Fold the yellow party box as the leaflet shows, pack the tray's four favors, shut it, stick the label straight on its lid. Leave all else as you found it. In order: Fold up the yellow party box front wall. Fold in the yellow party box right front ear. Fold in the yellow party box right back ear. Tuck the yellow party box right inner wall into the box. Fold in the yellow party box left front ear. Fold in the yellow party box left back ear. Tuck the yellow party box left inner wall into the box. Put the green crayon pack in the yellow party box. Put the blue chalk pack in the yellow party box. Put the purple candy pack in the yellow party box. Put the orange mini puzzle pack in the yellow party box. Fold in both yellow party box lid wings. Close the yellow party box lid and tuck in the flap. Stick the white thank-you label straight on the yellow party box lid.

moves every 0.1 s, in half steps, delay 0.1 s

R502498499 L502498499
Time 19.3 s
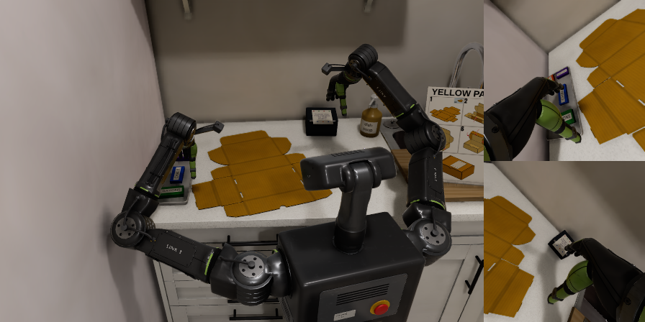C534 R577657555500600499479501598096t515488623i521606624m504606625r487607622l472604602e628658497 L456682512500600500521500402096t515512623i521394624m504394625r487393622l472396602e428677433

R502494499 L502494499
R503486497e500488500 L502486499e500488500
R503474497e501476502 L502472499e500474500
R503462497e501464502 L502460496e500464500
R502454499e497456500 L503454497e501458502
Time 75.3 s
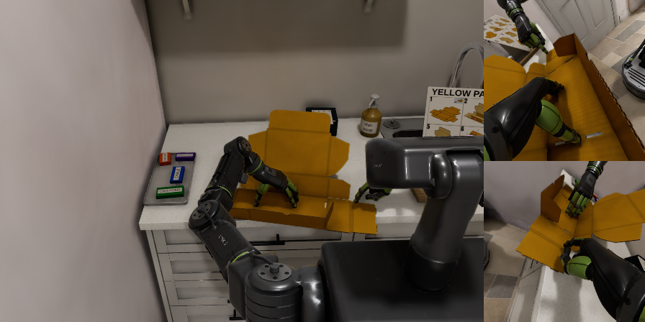C534 R599703488500600500405500531000t533578595i529610621m505540564r490538559l478538554e656668421 L522709492504600501400503508096t515513622i521394624m504394625r487393622l472396602e478665425

R507506579
R486512557496500501500
R466518537491500502500
R453522516491500502500
R454520502491500502500 Lm502506502
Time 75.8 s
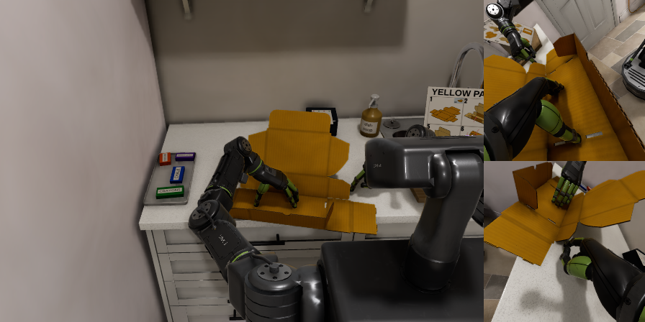C534 R598706503498600496405500531000t533578595i529610621m505540564r490538559l478538554e640663429 L522709492504600501400503508096t515513622i521394624m504394625r487393622l472396602e478665425

R472504482490504503500
R490486464490508503500
R498480454497512500500
R492480451505514496500i501500500
R480480452509516495500
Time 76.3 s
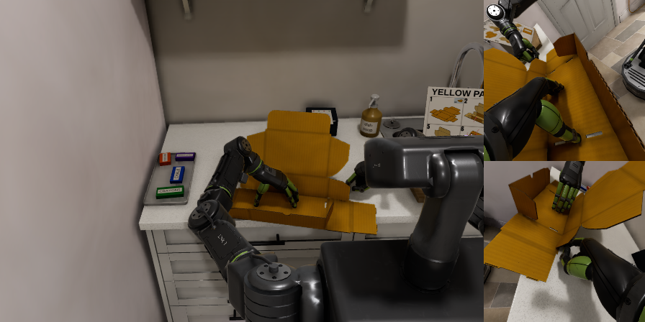C534 R591706498496599489407500536000t533578595i528610621m505540564r490538559l478538554e642666428 L522708492503600501400503508096t515513622i521394624m504393625r487393622l472396602e478665425

R469480458510518497500e544510478
R459482464512518495500e528502487
R454484471510520494500
R449486478507520496500i501501499
R449486486503522500500
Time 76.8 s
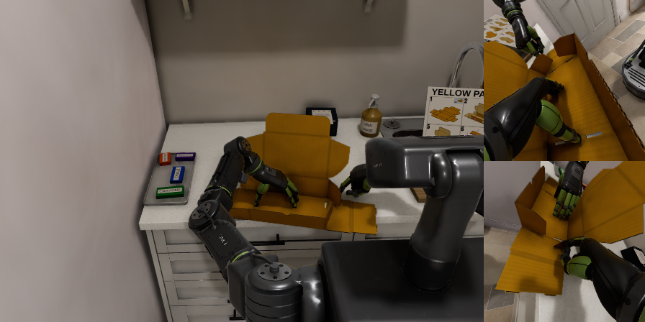C534 R583702488500600499414501551000t533578595i528608622m505540564r490538559l478538554e652669423 L522708492503600501400503508096t515513622i521394624m504394625r487393622l472396602e478665425

R446492496501522502500i501502499 Lm501507502
R447496506500522500500
R449502514500520500500i501502499
R456504519500518500500i501503499
R472504513500512500500
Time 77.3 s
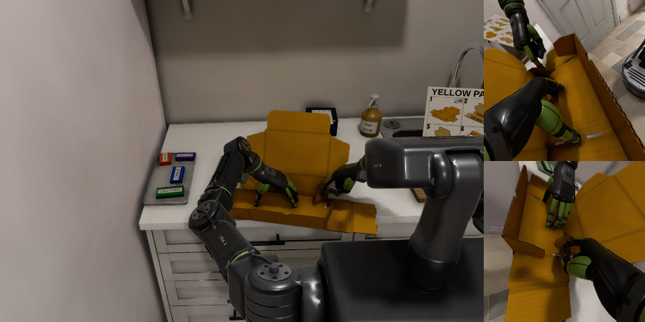C534 R570700488500600500426500567000t533578595i529608622m505540564r490538559l478538554e645669426 L522708492504600501400503508096t515513622i521394624m504394625r487393622l472396602e478665425

hold
hold
hold
hold
Lm502507502
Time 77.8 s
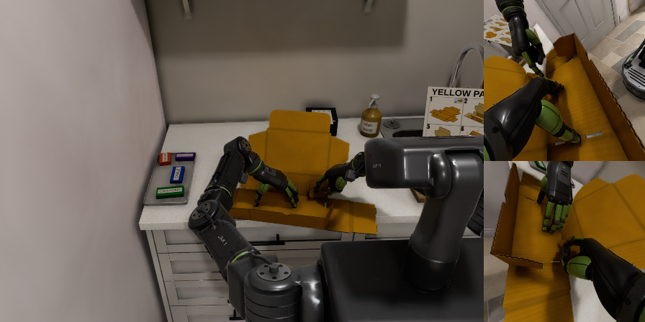C534 R566701489500600500429500571000t533578595i530611621m505540564r490538559l478538554e641669427 L522708492503600501400503508096t515513622i521394624m504393625r487393622l472396602e478665425

hold
R505500496i499500500
R523500475500496500500 Lt499495501
R542500451500492500500
R553498439500490500500
R554498438500490500500i500499500 L496520493
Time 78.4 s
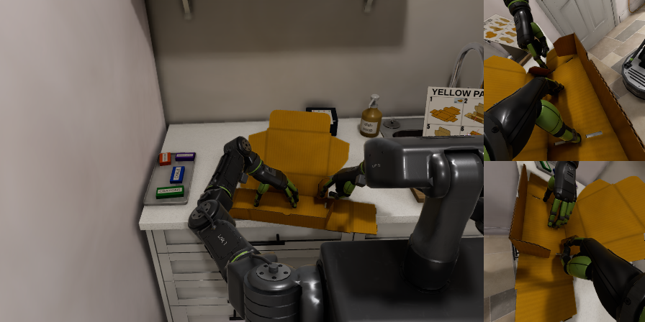C534 R574701481500600500426499567000t533578595i529611621m505540564r490538559l478538554e652671422 L522708492503600501400503508096t515512622i521394624m504393625r487393622l472396602e478665425

R558500448503488503500e571502460 L496494493
R560502459502488506500 L496462493
R562500465505488509500 L499434493498494501500t500498500
R559498465506486510500 L502422490500486503500t501503500m499496499
R557502465508486512500 L500426487500480503500t501504500m498494498e474472494
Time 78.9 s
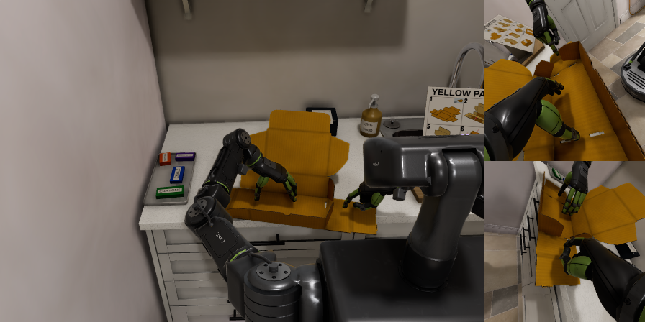C534 R588702471495600504420493560000t533578595i529610621m505540564r490538559l478538554e667672412 L521700491502600500400502505096t514508623i521394624m506400627r487393622l472396602e476663425

R551502470508488512500 L500436487498478501500
R537502479506492510500 L497458487498472501500m499497499
R522504486504494507500 L498484486498468501500
R516504491504496507500 L498498486498466501500
R513504491504496507500 L498498486498466501500
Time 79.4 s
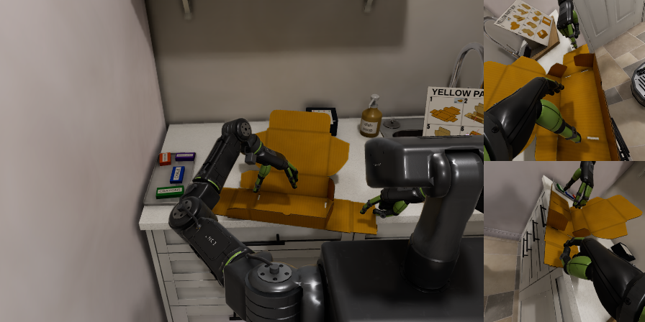C534 R598702465485599509416483552000t533578595i529610621m505540564r490538559l478538554e679672399 L521689488500600499402500480096t515512623i521394624m504394625r487393622l472396602e468659421

R515504490504494507500 L498496486500466503500
R516502489504494507500 L500496484500466503500
R516504489504494507500 L500498484498466501500
R514504488505494509500 L500496484498466501500
R515504490503494510500 L498496486500466503500
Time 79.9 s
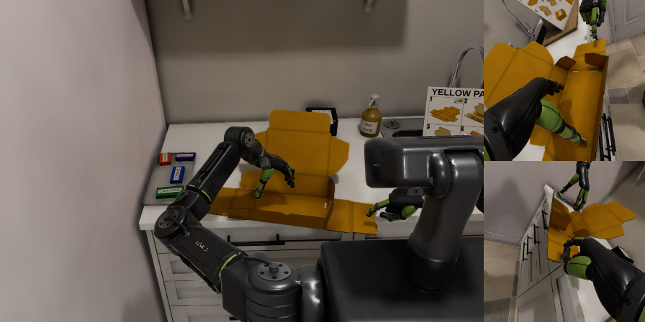C534 R602704463478597512415475547000t533578595i529610621m505540564r490538559l478538554e683673393 L521689484499600498413498451096t515512623i521394624m504394625r487393622l472396602e461661415

R515502490504496507500 L498498486500466503500e484494487
R515502490504496507500 L498498486497466503500e485490489
R515504490504494507500 L498496486498466501500
R515504490504494507500 L501496486498466501500
R515504490505496509500 L498496486498466501500
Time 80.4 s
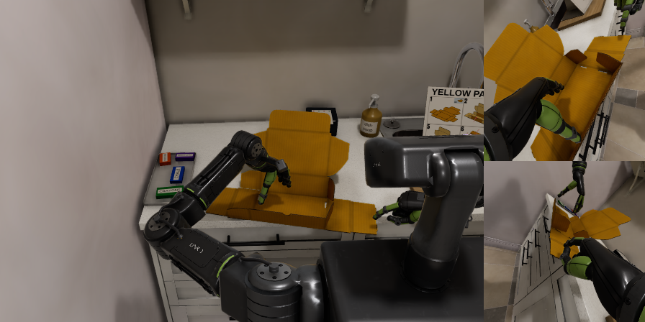C534 R605705461470594514415467542000t533578595i529610621m505540564r490538559l478538554e686673387 L520688481498600496433496426096t515512623i521394624m504394625r487393622l472396602e456659411

R515504490505496509500 L498496486500466503500
R515502490504494507500 L498496486500466503500
R514502488504494507500 L500496484497466503500
R513504491504494507500 L500496487498468501500
R509502495 L499496493500480500500
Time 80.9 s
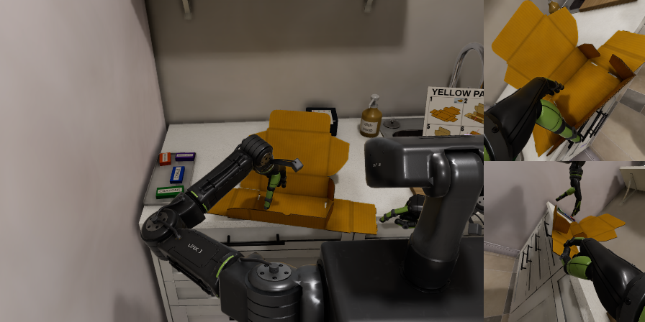C534 R609706459463591516416459536000t533578595i529610621m505540564r490538559l478538554e688674382 L520688477498600494459493409096t515512623i521394624m504394625r487393622l472396602e455659410

hold
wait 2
L500498497
R499498496
R498496494501500502500 L500498494
hold
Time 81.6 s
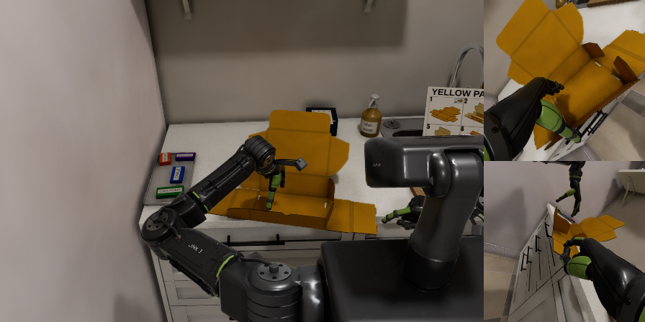C534 R610706459462591516416458535000t533578595i529610621m505540564r490538559l478538554e688674381 L520688477498600494465493407096t515512623i521394624m504394625r487393622l472396602e455658410

L499500496498500501500
L499500498
hold
hold
Rt500493508i499500501m500499504r500499501
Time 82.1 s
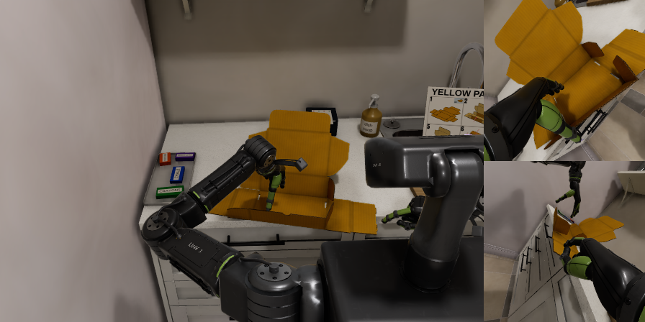C534 R610706458461591517417458535000t533578595i529610621m505540564r490538559l478538554e688674380 L520688477497600493465493407096t515512623i521394624m504394625r487393622l472396602e455658411

Rt497473523i496498502m500500523r500495511l501497505
Rt490438531i494495503m499526552r499507542l501498528
Rt486427523i494496503m499559555r497542561l498522551
Rt486439508m499558537r498570549l492560545
Rt490462497m499539511r499563522l493564523
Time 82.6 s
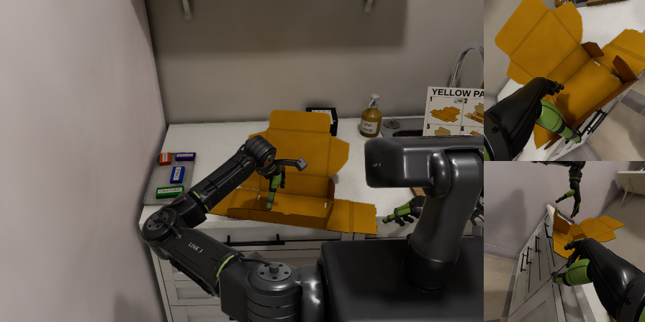C534 R610706458461591517417458535060t522515628i522606624m504575622r490555613l477542596e688674380 L520688477497600493464493407096t515512623i521394624m504394625r487393622l472396602e455658411

Rt495481496m500520500r498535501l497546498
Ri499500500r499512498l500516495
Rl500508496
hold
R500506497501500504500r500501500l500503498 L499504496
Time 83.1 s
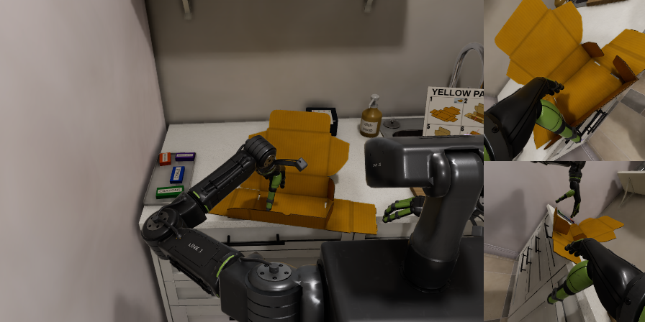C534 R610706458461591517417458535096t515488623i521606624m504606625r487606622l472603603e688674380 L520688477497600493464493407096t515512623i521394624m504394625r487393622l472396602e455658411

R498530494506498516500 L501528492
R497554490511496528500 L501552489
R498566489513496531500e473566468 L499568490
R497564490513498531500 L499568496
R492554494512498529500 L499556498
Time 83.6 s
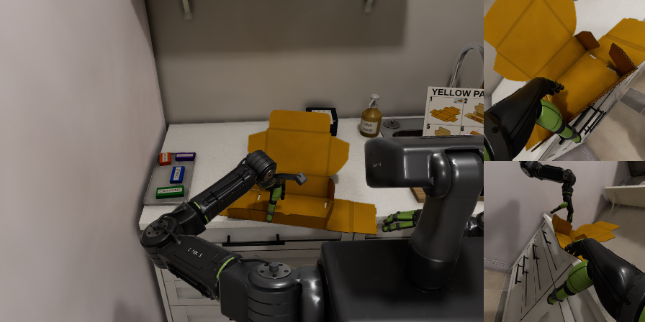C534 R609718457444580522426440529096t515488623i521606624m504606625r487607622l473602604e685684375 L520700475497600493464492407096t515512623i521394624m504394625r487393622l472396602e454663408

R487544498511500525500 L499538498
R483534502510500521500 L499524498
R481528503508500519500 L499518498
R481528503508500519500 L499518498
R483526504506500516500 L499522498
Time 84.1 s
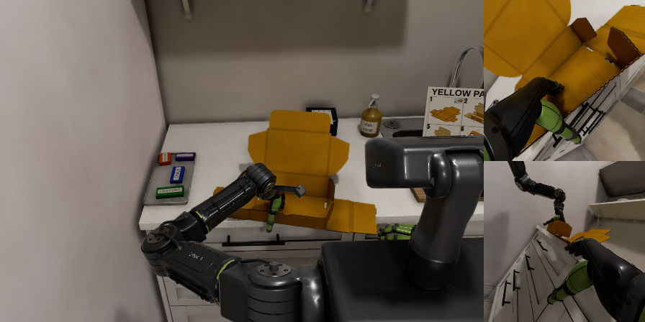C534 R605728457428564528441423523096t515488623i521606624m504606625r487607622l473602604e673700371 L521707475498600494464494407096t515514623i521394624m504394625r487393622l472396602e454667407

R490516503502500509500 L499522498498500501500
hold
R500500503 Lt501496502
Lt501495502
Lt501494502
Lt501493502m501500501
R501500504 Lt501494502
R501500507 Lt500495502
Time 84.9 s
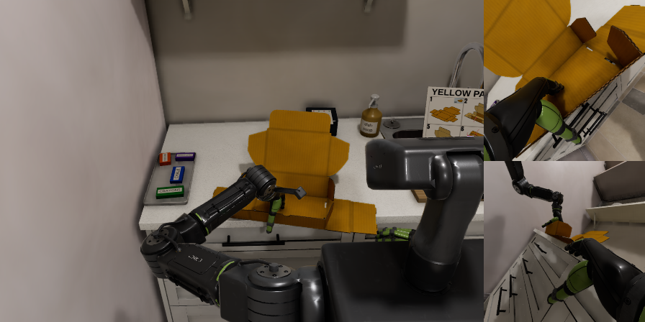C534 R603731457425559529445419521096t515488623i521606624m504606625r487607622l473602604e667704371 L521707475498600496464495407096t515513623i521394624m504394625r487393622l472396602e454667406

R501502507
Lm501499502
R500500503 Lt500493502m501500501
hold
hold
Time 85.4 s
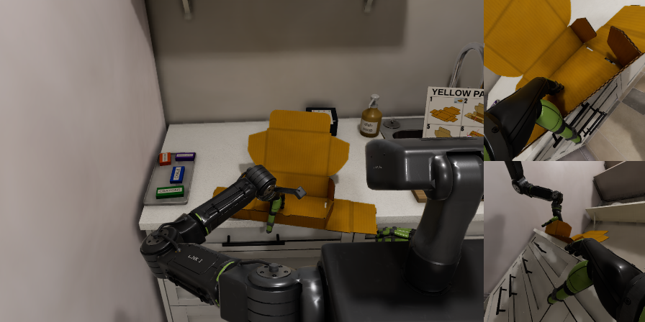C534 R603731458425559529445419521096t515488623i521606624m504606625r487607622l473602604e667704372 L520707475498600496465495407096t515512623i521394624m504394626r487393622l472396602e454667406

L499522498
Lt500497501
hold
Lt500498501m501498501
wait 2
Lt500496501m500499500
hold
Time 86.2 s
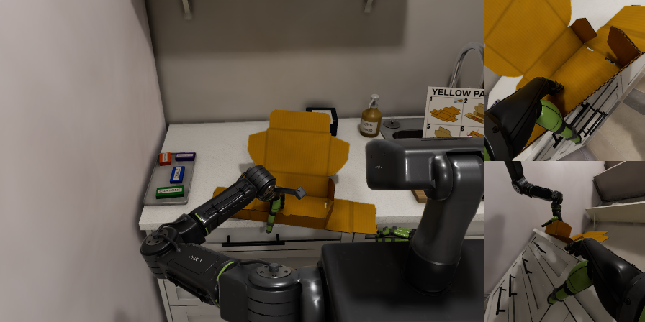C534 R603731458425559529445419521096t515488623i521606624m504606625r487607622l473602604e667704372 L520707475498600496465496407096t515513623i521394624m504393626r487393622l472396602e454667406

hold
Lt501493502
hold
R497500503
R477506507501500504500 Lt501494502
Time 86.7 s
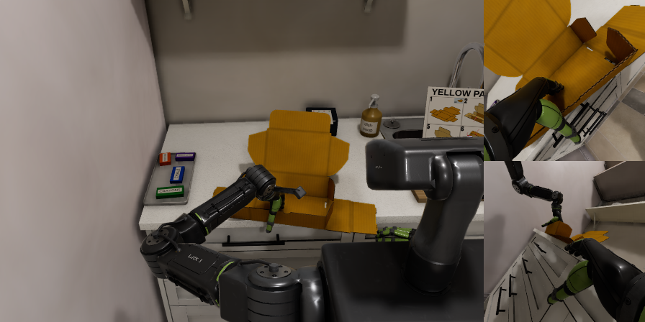C534 R603731458425559529445419521096t515488623i521606624m504606625r487607622l473602604e667704372 L520707475498600496464495407096t515511623i521394624m504394625r487393622l472396602e454667406

R454510511502500506500t500507501i500495501m500496500r500496500l500496502e473516515 Lt501497501m500499500
R458490510501500502500t500516501i500484501m500488500r500488500l500489505 Lt501499501m500498500
R480462504499500496500t500516501i500484501m500488500l500489505 Lt501500500m500497500
R493446504496498493500t500513500i500488500m500488500r500489500l500488503 Lt501502500
R495444507498494494500t500511500i500489500m500488500r500488500l500495501 Lt500503499
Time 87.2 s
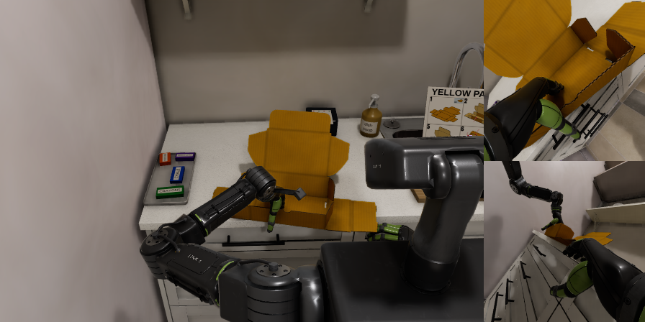C534 R596727459424559529445419521074t515503624i521591625m504594625r487596622l473590609e665705374 L521708476499600497464497407096t516508624i521394624m504395624r487393622l472396602e454668406

R495444512499492496500t500507500i500495500m500488500r500488500l500496500 Lm500496501
R490446513498490494500t500505500i500495500m500495500r500495500l500499499 Lt499503499
R486446515498490494500i500499500m500501500r500495500e516470537 Lm500496502
R482448516499490496500t500508500i500495500m499500500e511472541 Lm500495502
R477450517499492496500t500514499i500492500m500498500r500497500 L497518497491502502500
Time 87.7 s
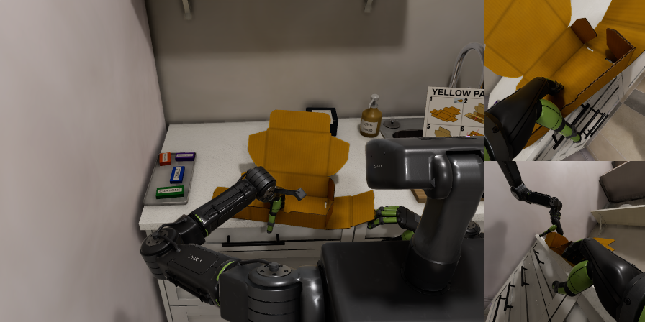C534 R593713462425563522440422518056t515512624i521583625m504584625r487584622l473584609e670698381 L521708476499600498464497407096t515512623i521394624m504395625r487393622l472396602e453668406

R476452518499492496500t501516498i500491499m500496499 L497520497491504502500
R472454519499494496500t500495500i500502500m500499500 L493520498490510503500m500494500e500494503
R467458517498496494500 L489520499490516503500
R465458517t499488501 L487520500490522503500
R465462517499498496500 L487520500491526502500m500494500
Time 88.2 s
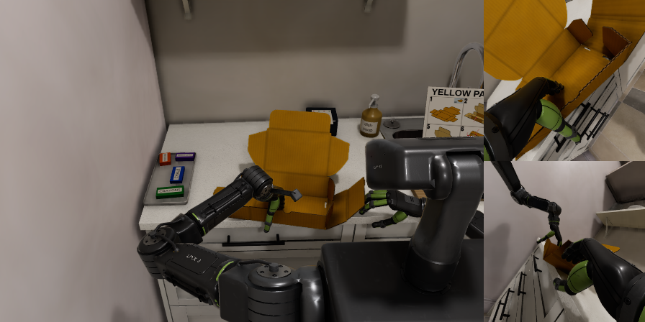C534 R586700466427566517436425515050t515515624i521580625m504581625r487582622l473584609e670693391 L519707476498600498457497410096t515512623i521394624m504394626r487393622l472396602e452666405

R463468516 L486520502491530502500
R463470516m499502500 L483518504490532503500
R463474516 L483518504490534503500
R463478516 L484518506490536503500m501497501
R466482513e487490525 L484518506490536503500t499500500
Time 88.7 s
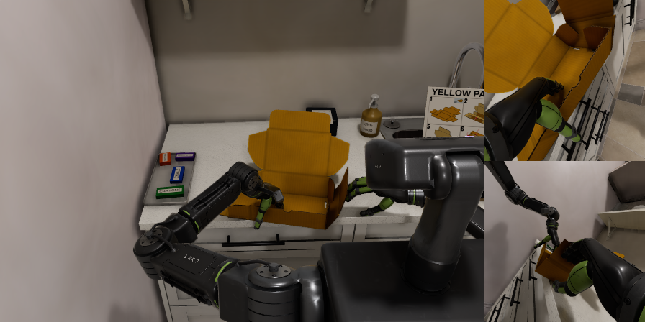C534 R576692470428567517435426515053t515512624i521581625m504581625r487582622l473584609e666690399 L515708478497600499434497425096t516512623i521394624m503391625r487393622l472396602e451665404

R469486513 L487518506491536505500m502498501
R471488512m500502501 L488518505491536505500m502499501
R472488511 L490518506491536505500m502500501
R480492507 L494518502491526505500t499501500m502501501
Rm501502500 L497518497
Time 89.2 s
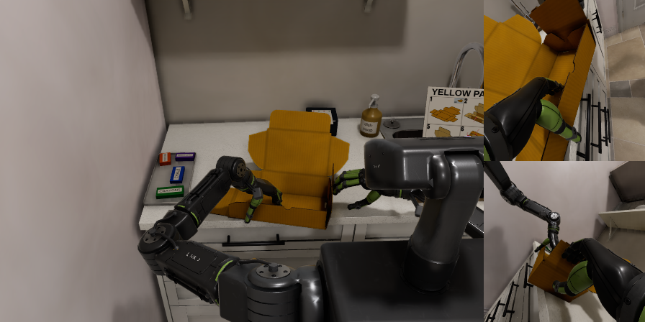C534 R568689474427567516435426515054t515512624i521581625m504581626r487582622l473584609e662688405 L512708481497600500415497448096t515512623i521394624m503391625r487393622l472396602e453665406

Rm501501500 Lm502502501
Lt498499500
Lm503504501
hold
R500498497 Lm503504502
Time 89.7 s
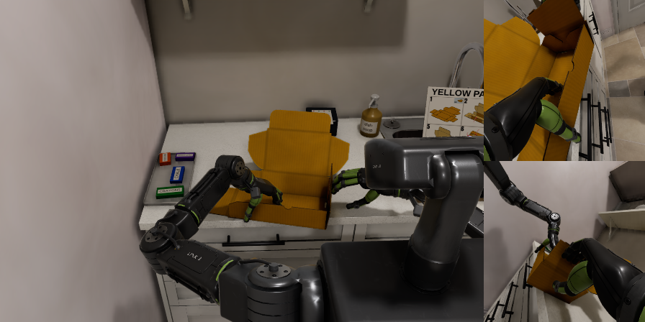C534 R568689474427567517435426515054t515512624i521581625m504582626r487582622l473584609e661688406 L512708481497600500414497450096t515512623i521394624m503391624r487393622l472396602e454665407

R499498496 Lm503504502
R499498496
Rm499500500 Lm503505502
hold
Lm503506502
R494498502499500498500
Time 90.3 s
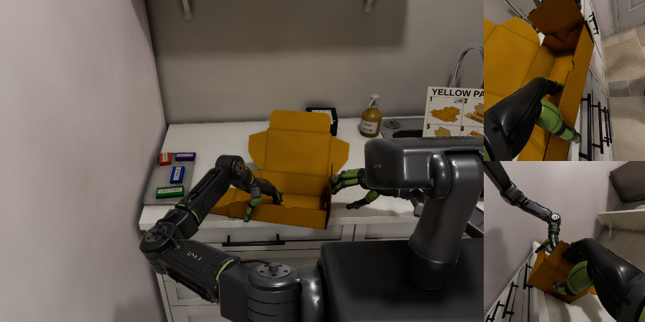C534 R568689473427567517435426515054t515512624i521581625m504581625r487582622l473584609e662688405 L512708481496600500414497450096t515512623i521394624m503391624r487393622l472396602e454665407

R479496510499500496500 Lm504507503
R466494516498500491500
R458498515497500484500m500501499 Lt499499500m504507503
R459502514496500477500 Lm504508502
R462506508494500471500i500502500e485444544 Lt499499500
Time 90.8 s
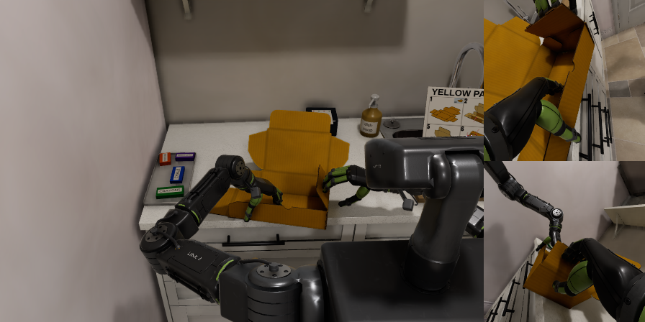C534 R561689476433573515429432516052t515512624i521579625m504581625r487582622l473584609e658685411 L512708481497600500414497449096t515512623i521394624m504392625r487393622l472396602e454665407

R468508506493502467500i500503500 Lt499499500
R473506505493502467500i501504500m500500501 Lm504508502
R475504505493500467500 Lt499499500
R480502507494500466500 Lt499499500
R485504507495500470500m500503502 Lt499499500m504509502
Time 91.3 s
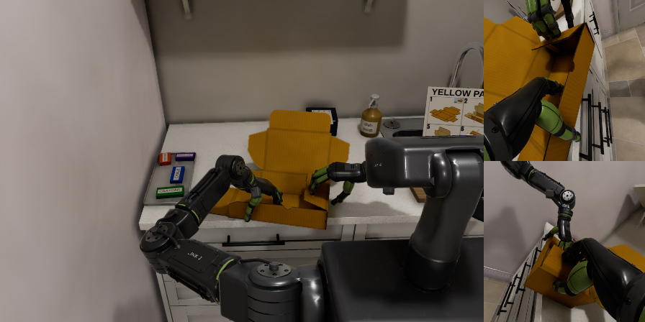C534 R555690478457590510413455520052t515512624i522582625m504578624r487582622l473584609e653670422 L512708481497600500414497449096t515510623i521394624m504392625r487393622l472396602e454665407

R490506503496500483500i499501501m500505502 Lt499499500
R494510502496500493500m500505502
Rm500506502 Lt500502500m502508502
Rm500506502 Lt500503500
Ri499502500m500507502 Lm500505502
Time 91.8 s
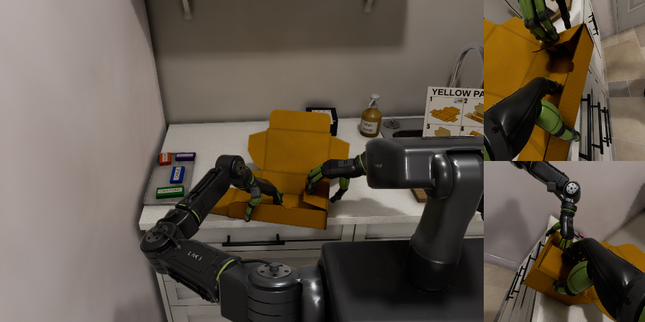C534 R554689479466594508409465521052t515512624i522581626m504579625r487582622l473584609e649664426 L512708481497600500413497450096t515510623i521394624m506396625r487393622l472396602e454665407

Lt500501499
Rm500508502
R497508500i499501500m499508502 L498504494m499505503
R496504498m499509502 L498476494
R496502498m499509502 L499440496t500499501m499505502
